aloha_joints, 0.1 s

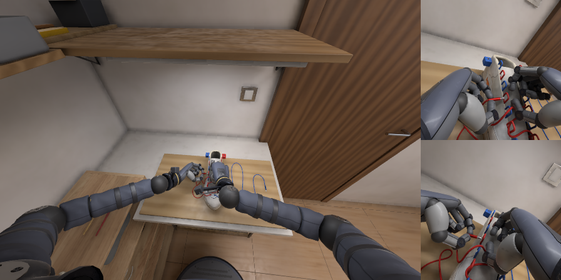R joints 36 24 -77 107 -18 -66 88, 506 31 966, 38 27 -88, 91 5 41, 5, tips 18 33 106, 18 62 108, 6 44 74, -10 40 66, -21 39 60. L joints 31 47 -70 100 7 -10 115, 504 67 950, 5 -86 -51, -100 -7 3, 0, tips 18 -36 106, 19 -53 108, 7 -44 66, -10 -42 59, -22 -41 54. Torso joints 845. Base. Camera 132 7 1560, 71 6 -70, 8 -100 0
[0.545, 0.826, -1.216, 1.743, 0.126, -0.168, 2.008, 0.00, 0.018, -0.036, 0.106, 0.019, -0.053, 0.108, 0.007, -0.044, 0.066, -0.010, -0.042, 0.059, -0.022, -0.041, 0.054, 0.626, 0.414, -1.352, 1.871, -0.322, -1.143, 1.539, 0.05, 0.018, 0.033, 0.106, 0.018, 0.062, 0.108, 0.006, 0.044, 0.074, -0.010, 0.040, 0.066, -0.021, 0.039, 0.060, 0.845, 0.000, 0.000, 0.000]

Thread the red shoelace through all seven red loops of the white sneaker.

[0.508, 0.803, -1.172, 1.741, 0.115, -0.171, 2.016, 0.00, 0.018, -0.039, 0.105, 0.020, -0.050, 0.106, 0.007, -0.044, 0.066, -0.010, -0.042, 0.059, -0.021, -0.041, 0.053, 0.625, 0.411, -1.352, 1.868, -0.323, -1.143, 1.539, 0.05, 0.018, 0.033, 0.106, 0.018, 0.062, 0.108, 0.006, 0.044, 0.074, -0.010, 0.040, 0.066, -0.021, 0.039, 0.059, 0.845, 0.000, 0.000, 0.000]
